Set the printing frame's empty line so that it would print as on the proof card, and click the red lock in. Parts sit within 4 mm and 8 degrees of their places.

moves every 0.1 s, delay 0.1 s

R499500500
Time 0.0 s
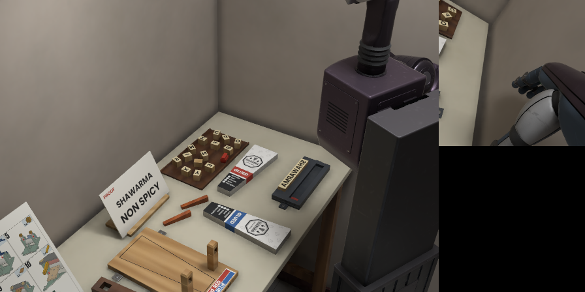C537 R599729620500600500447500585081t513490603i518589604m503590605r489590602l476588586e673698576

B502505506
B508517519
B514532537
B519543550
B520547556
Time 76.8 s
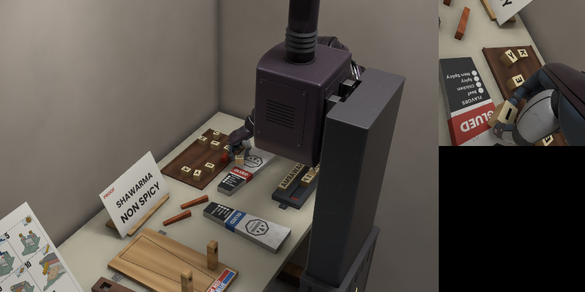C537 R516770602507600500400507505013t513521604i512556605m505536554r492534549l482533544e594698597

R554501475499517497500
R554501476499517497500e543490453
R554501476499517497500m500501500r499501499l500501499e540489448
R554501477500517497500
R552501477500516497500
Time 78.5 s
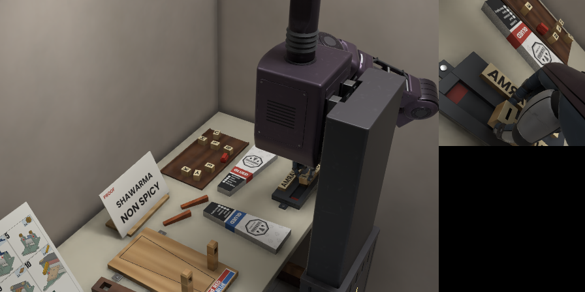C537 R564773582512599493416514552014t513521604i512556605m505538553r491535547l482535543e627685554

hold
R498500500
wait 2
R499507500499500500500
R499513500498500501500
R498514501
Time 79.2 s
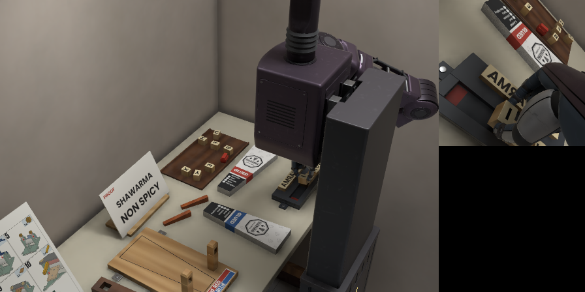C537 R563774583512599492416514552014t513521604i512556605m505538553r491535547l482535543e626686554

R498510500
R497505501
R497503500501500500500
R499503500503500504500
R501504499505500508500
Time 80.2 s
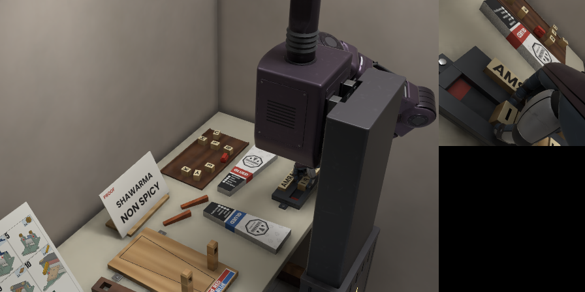C537 R563780583499600499415500553014t513520604i512556605m505538553r491535547l482535543e625689550

hold
hold
R499500500t500511498i502490498
R499499500t500504499i501497499
Rt500499500i500501500
R498498500t500497500i499503500
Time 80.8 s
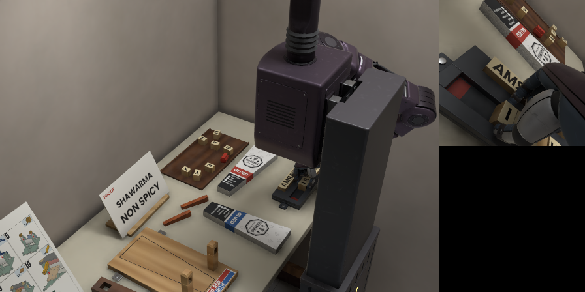C537 R564780583499600499415500553015t512520604i513556605m505538553r491535547l482535543e625689550

R498492499t500495500i499504500
R498486500500501500500t500493500i500508500m500499504r500500501l500500502
R493482507500505500500t500496500m500498506r500499505l500499503
R485483515500509500500m500498506r500500504l500499505
R473489527500515500500i500501500m500500505r500499503
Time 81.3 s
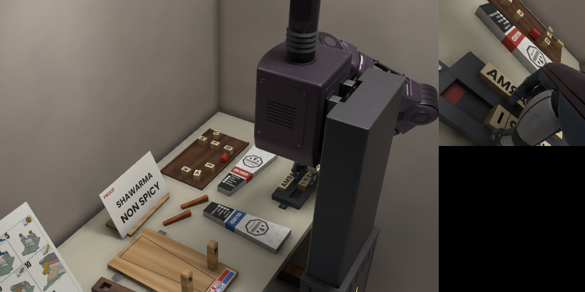C537 R563776584499600499416500555024t512513604i512564605m505537556r491535549l482534544e626687550

R465495535500519500500m500500504r500500502
R460499540500521500500
R459499541501521499500r500500502l500500501
R460500540501521499500
R460499541501521500500r500500502
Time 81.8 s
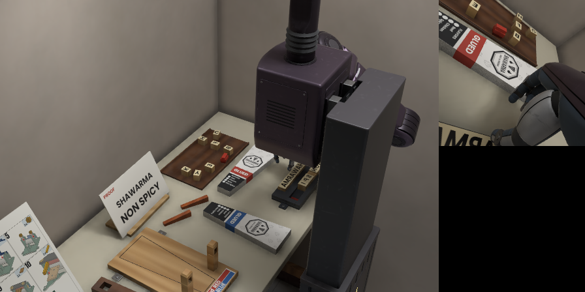C537 R547773601499600499437500577025t512513604i512565605m505536562r491534553l481533548e613705547

R460500540500521500500l501500501
R460500540500521499500e441533517
R460500540500521499500r500499501
R460499541501521499500l500499501e441519527
R460499540501521500500e444511532
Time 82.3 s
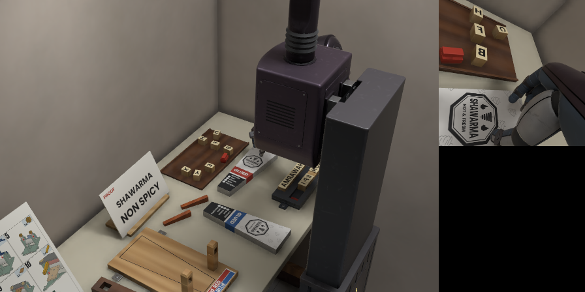C537 R528773621499600499468501595025t512513604i512565605m505536562r491534555l482533550e585724553

R461499540501521500500e442505532
R461499540501521500500e438500530
R460499540500521499500
R461499539500520499500
R464499537501520500500
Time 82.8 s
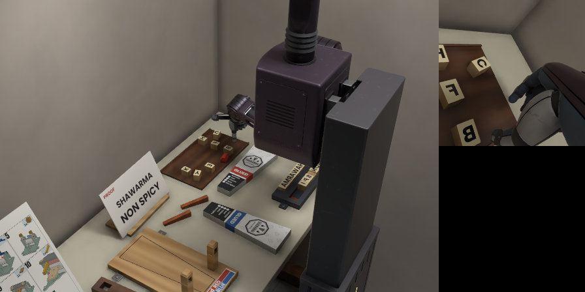C537 R508773641500600499505501600025t512513604i512565605m505536562r491533556l482532550e554726568

R469501531501517500500
R476503523501513500500
R487502512500507500500
hold
R501500499
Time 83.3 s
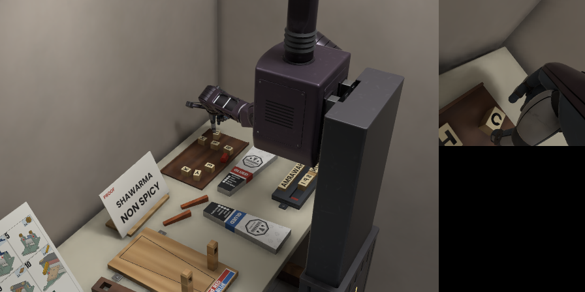C537 R494774655500600500530500595025t512513604i512565605m505536562r491533556l482532550e531715582

hold
hold
R501501499501500500500
R502503498501499499500
R502508498
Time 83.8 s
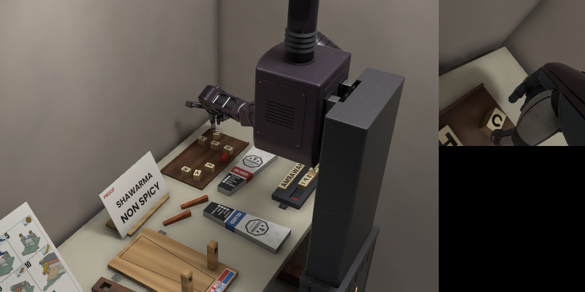C537 R494775655500600500530500595025t512513604i512565605m505536562r491533556l482532550e531715582

R501512498
R500513499
R500511499
R500506499
hold
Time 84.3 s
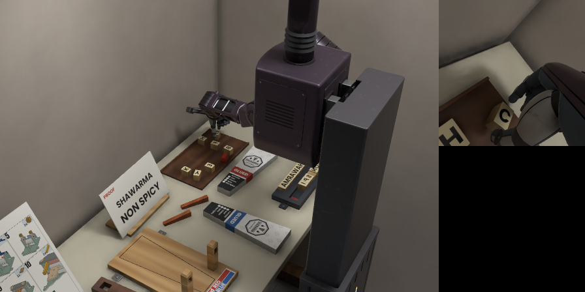C537 R495780655501600500529500596025t512513604i512565605m505536562r491533556l482532550e530714583

hold
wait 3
R502500498
hold
hold
hold
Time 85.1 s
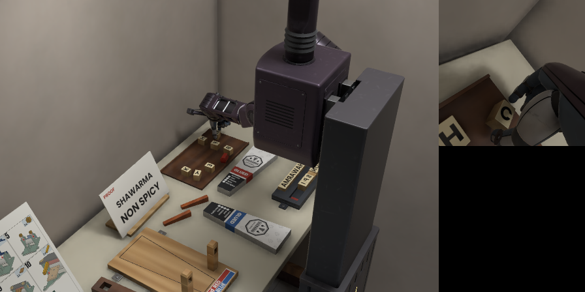C537 R495781655501600500529500596025t512513604i512565605m505536562r491533556l482532550e530714583

Rt500505500i500495500
hold
R500500499i500495500
Rt500504500i500494500
Rt500504500
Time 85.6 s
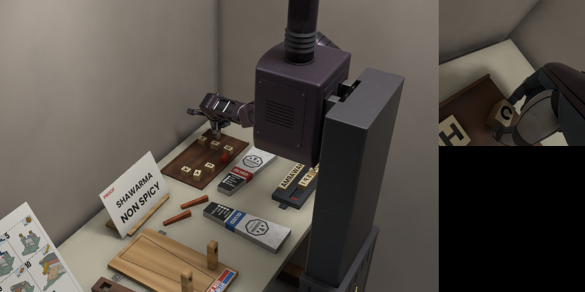C537 R495781655501600500529500596018t512518604i512560605m505536562r491533556l482532550e530714583

R500497499t500504500i500494500
R500490499t500501500i500498500
R501482499500499500500t500505499i501493498m500500499r500500499l501500499
R502476497500491500500t501511497i502488496m500500497r500500497l501500498
R505475493500482501500t501514497i502486496
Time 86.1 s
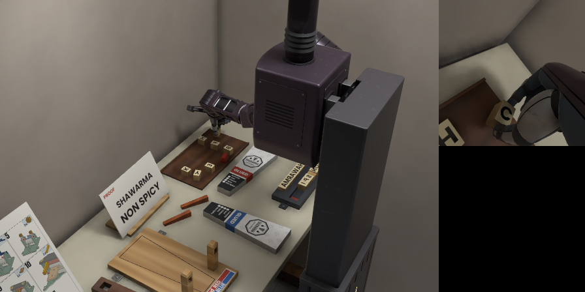C537 R495776655501600500528500596014t512519605i513556605m505536562r491533555l482532550e531715582

R511482486499473501500i502488497m500500497l501500498
R516490481499468500500t501515497i502487497m500500497r500500498l501500498
R518496478499465500500i502487496r500500498e555511493
R518499477499464500500t502513497m500500497r500500498l500500498e558504499
R518500477499464500500
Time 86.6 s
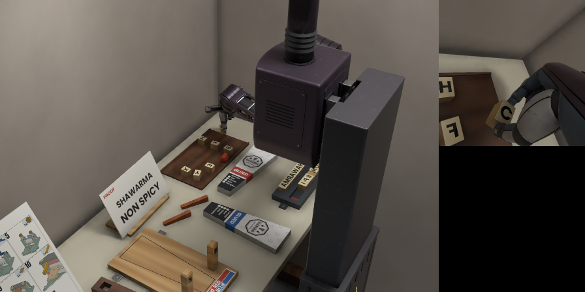C537 R502770647500600499479501598013t512521605i513556605m506536557r492533552l483533547e551723576

R518500477499465499500m500500497r500500498l500500498
R518500477499465499500
R518500478498465500500
R518501478498465500500t500514496m500501499r500501498l500501499
R518500479499465499500
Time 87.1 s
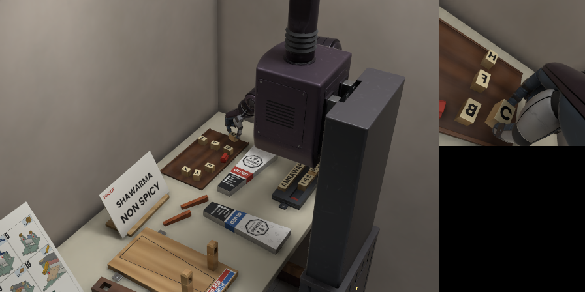C537 R511770636502600498427503568013t513520605i513556605m506536554r492533550l482533545e577718580

R518500478499465499500
R518500478499465499500
R519500478499464499500m500501499r500501499l500501499
R518500479499465499500e515476518
R518500479499465499500e510481513
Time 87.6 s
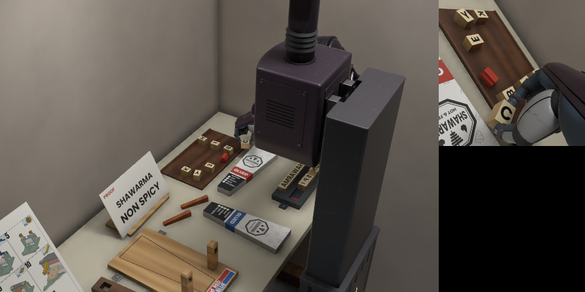C537 R520770625505600500401505514014t512520604i513556605m506538553r492534548l482534544e593704590

R518501478500465499500
R518500479500465499500
R518500478500464498500t502514496r499501499l500501499
R518499478500464498500
R518500477501464499500
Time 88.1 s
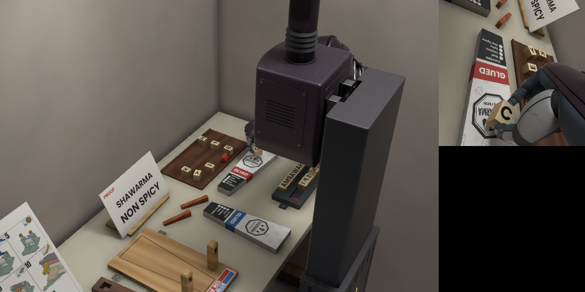C537 R529770615506600503411507455014t512520604i513556605m506538552r491535547l482535543e597697595

R518500478501465499500
R518500477501465499500
R518499478501465499500
R518500477500465499500
R518500478501465499500
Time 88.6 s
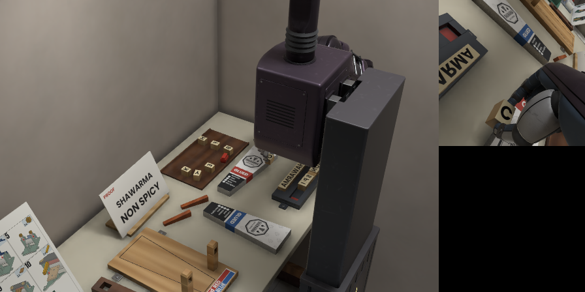C537 R539770604504600508453509412014t513520604i513556605m506538552r491536547l481535542e597693598

R517500478501465499500e498491509
R518500477501464499500e496488512
R518499477501464499500e494485514
R518499478501465500500e495488511
R518500478501465500500e495490509
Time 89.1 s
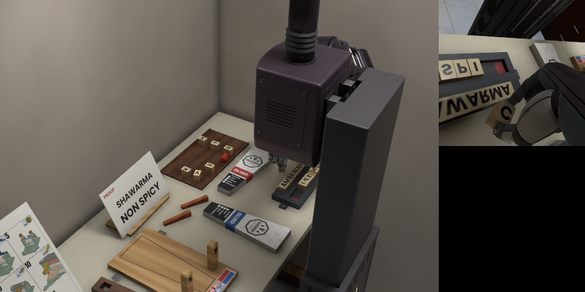C537 R548770593499599511512511401014t513520604i513556605m506538552r491536547l481535542e596688603

R518500477501466500500e494493508
R518499477501465500500e494494507
R518500478500465500500e494497506
R518501478500466500500e493500504
R515505481501471500500e493503503
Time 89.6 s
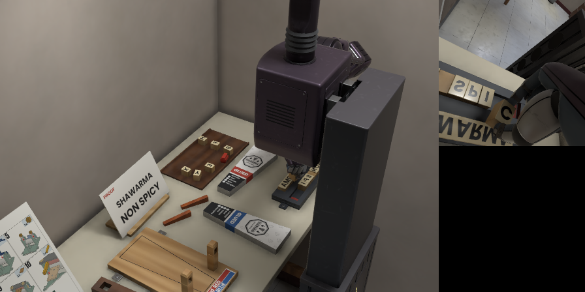C537 R557770582491599509566513426014t513520604i513556605m506538552r491536547l481535542e593684607

R512509485501476500500e492506501
R506508491500486500500e494505501
R502503496
hold
R499499499500500500500
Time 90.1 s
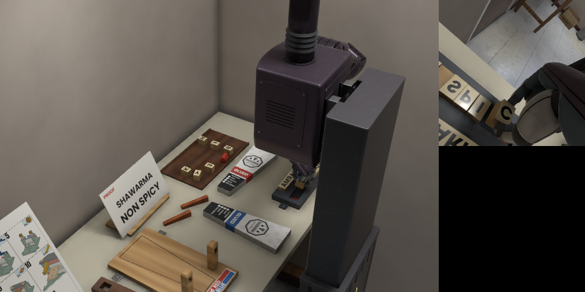C537 R561773577489599507584513447014t513521604i513556605m506538552r491536547l481535542e590686607

R499500499
hold
R499503500
R499509500502500499500
R499512500e494508498
R499511499e493506500
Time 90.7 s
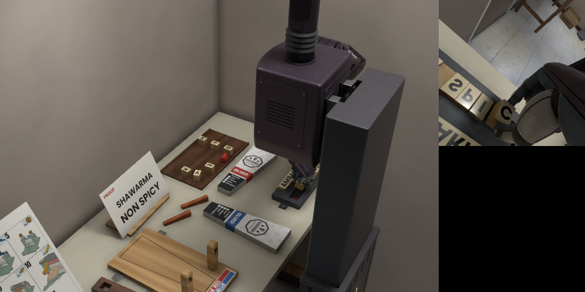C537 R561775577489599508584514448014t513521604i513556605m506538552r491536547l481535542e590687607

R499507499e495502501
R501504498
R501502498499500498500
R499503500496500494500e490505502
R497505502495500491500
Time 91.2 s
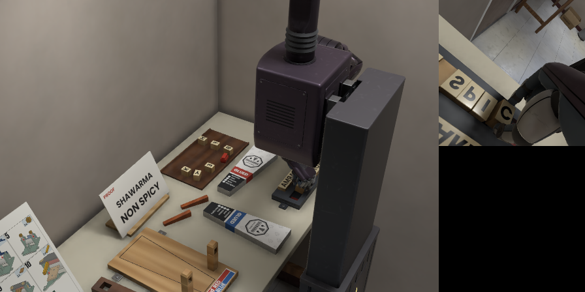C537 R561778577491599508584512448014t513520604i513555605m506538552r491536547l481535542e588689607

R497505503495500491500e484507503
R498504502496500494500e488503503
Re492500503
R500501500
hold
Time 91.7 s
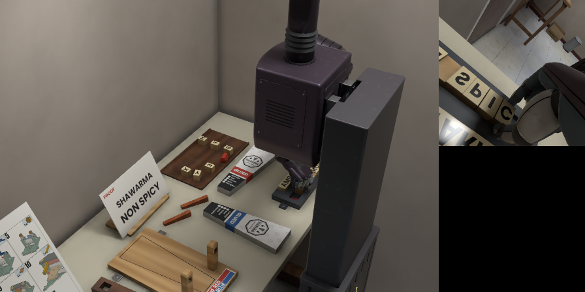C537 R561780578501600501585500447014t513520604i513556605m506538552r491536547l481535542e582692608

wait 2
R499499500t500507499i501493499
Rt501500500i500499500e497497503
R499498499t500498500i500502500
R499497499t500496500i500504500e496495505
R499492499t500493500i500508500m500499502r500500501l500500501e496492506
